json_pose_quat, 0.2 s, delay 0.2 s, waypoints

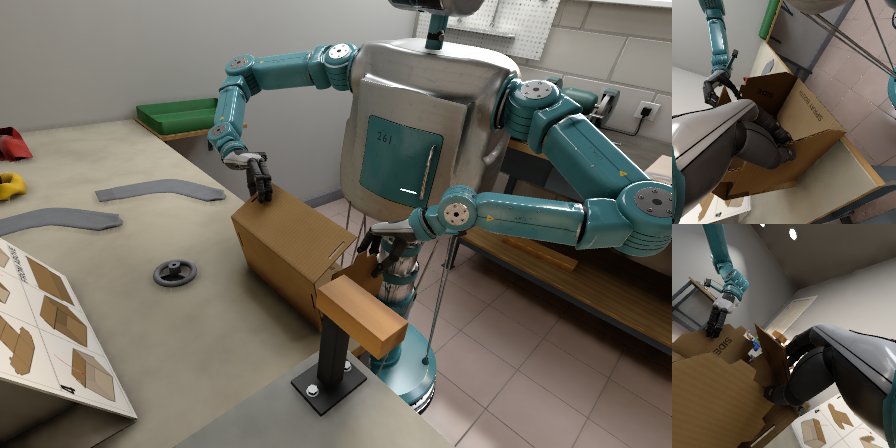R 429 -160 182, 29 65 -70, 26 65 71, 44, tips 15 17 124, 21 76 125, 4 76 125. L 364 104 100, 37 -9 -93, 9 99 -6, 0, tips 14 -39 124, 21 -50 125, 4 -52 124. Base. Camera 942 394 588, -71 -48 -52, -61 79 9
{"right": {"position": [0.429, -0.160, 0.182], "rotation": [0.086, 0.179, 0.905, 0.375], "gripper": 0.044, "thumb": [0.015, 0.017, 0.124], "index": [0.021, 0.076, 0.125], "middle": [0.004, 0.076, 0.125]}, "left": {"position": [0.364, 0.104, 0.100], "rotation": [0.188, 0.037, 0.981, -0.038], "gripper": 0.000, "thumb": [0.014, -0.039, 0.124], "index": [0.021, -0.050, 0.125], "middle": [0.004, -0.052, 0.124]}, "base": [0.000, 0.000, 0.000]}

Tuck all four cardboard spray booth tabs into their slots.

{"right": {"position": [0.429, -0.160, 0.181], "rotation": [0.085, 0.174, 0.905, 0.379], "gripper": 0.043, "index": [0.022, 0.075, 0.125], "middle": [0.004, 0.075, 0.125]}, "left": {"position": [0.362, 0.100, 0.090], "rotation": [0.185, 0.041, 0.982, -0.012], "thumb": [0.018, -0.066, 0.111], "index": [0.019, -0.031, 0.115], "middle": [0.005, -0.046, 0.120]}}
